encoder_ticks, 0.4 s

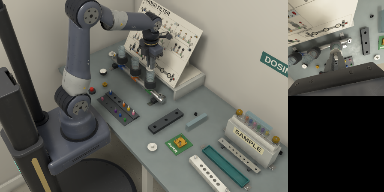R joints -2 22 92 0 67 2, 462 13 992, 0 0 -100, 0 -100 0, 13. Torso joints 472. Base. Camera -233 -850 1892, 43 57 -70, 79 -61 -1
2026,2294,3093,2046,2808,2068,13,472,0,0,2048

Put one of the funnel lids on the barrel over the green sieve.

2026,2308,3112,2046,2774,2068,9,472,0,0,2048
